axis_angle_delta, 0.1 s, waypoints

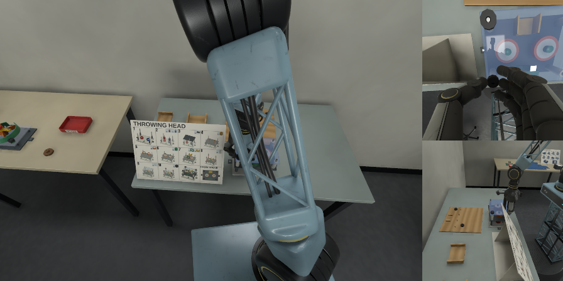R 495 9 973, 0 0 -100, -31 -95 0, 22, tips 0 -23 175, 30 17 177, 0 23 178, -30 16 177. Base. Camera 15 195 1714, 61 -8 -79, -12 -99 0

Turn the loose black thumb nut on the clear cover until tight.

position: 0.0 0.0 0.0; rotation: 0.65 0.01 0.76 0.2; gripper: 0.6; thumb: 0.0 0.4 -0.1; index: 0.0 0.0 0.0; middle: 0.0 -0.7 -0.2; ring: 0.0 0.1 0.0
base: 0.0 0.0 0.0
